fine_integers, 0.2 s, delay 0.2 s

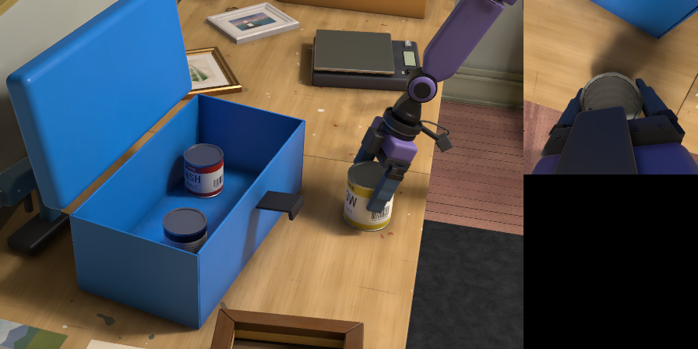R 408 24 964, 32 16 -93, 46 -89 0, 87. Camera 318 1290 1864, 18 -80 -57, -97 -23 2
40820,2379,96397,-29238,-7163,-5405,8730

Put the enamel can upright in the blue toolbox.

41678,2827,100969,-29229,-7154,-5417,7728
